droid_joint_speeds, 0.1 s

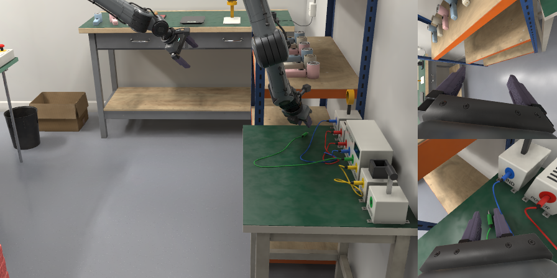R joints -5 34 -48 78 12 -13 -142, 401 -229 63, 68 19 -70, 27 -96 0, 30. L joints -58 40 -24 130 35 -24 129, 212 269 257, 71 0 -71, -66 -35 -66, 94. Torso joints 708. Base. Camera -935 -1464 833, 53 74 -42, 81 -59 -2

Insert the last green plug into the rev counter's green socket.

[0.06, -0.11, -0.04, -0.25, 0.01, 0.14, -0.01, 0.74, -0.01, 0.01, 0.01, 0.00, 0.00, 0.00, 0.01, 0.00, 0.000, 0.000, 0.000, 0.00]
